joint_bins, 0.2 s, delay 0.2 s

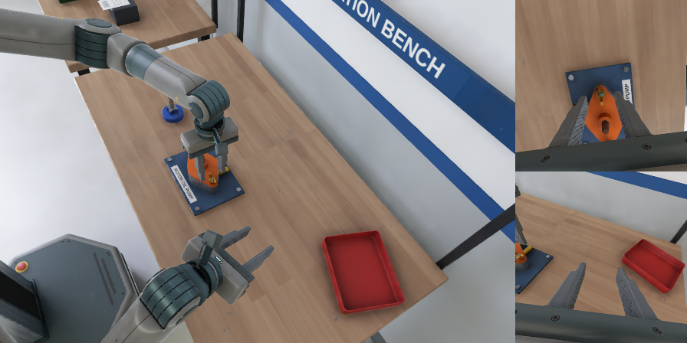R joints 2 39 21 123 -124 75 -8, 590 -438 189, 78 25 -57, 30 -95 0, 55. L joints 72 -10 -78 63 -112 95 -20, 613 -176 106, -1 0 -100, -100 0 1, 48. Torso joints 811. Camera 384 -684 910, 35 46 -82, 86 -51 8

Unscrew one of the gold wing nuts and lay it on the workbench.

128 128 128 128 128 128 128 110 126 128 126 127 126 125 128 96 128
